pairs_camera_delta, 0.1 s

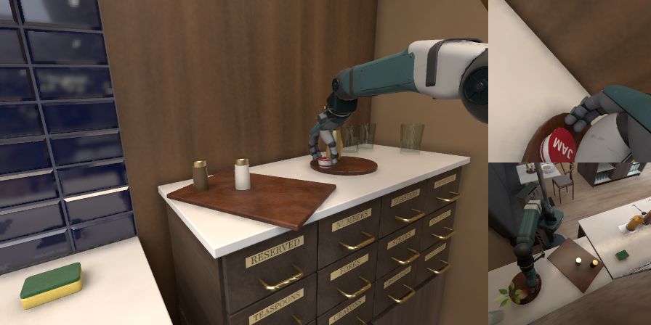R 243 -14 788, 22 93 29, -36 -20 91, 68, tips 15 6 124, 21 89 126, 4 89 125. Camera 228, -5 -97 -24

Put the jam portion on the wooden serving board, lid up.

position x=+2 y=+6 z=+2 rotation rx=+0.1 ry=-0.1 rz=+0.1 grip=-5 thumb thumb_x=+0 thumb_y=+6 thumb_z=+0 index index_x=+0 index_y=-3 index_z=+0 middle middle_x=+0 middle_y=-3 middle_z=+0
